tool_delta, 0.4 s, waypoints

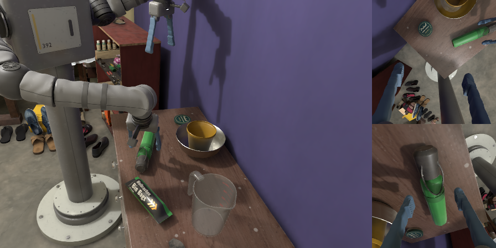R -99 606 743, 1 94 34, -100 0 4, 86. L -72 317 1006, 0 100 0, -56 0 -83, 124. Camera 673, 5 56 83, 100 -9 0

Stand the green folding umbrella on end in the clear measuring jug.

R510500533500500500500
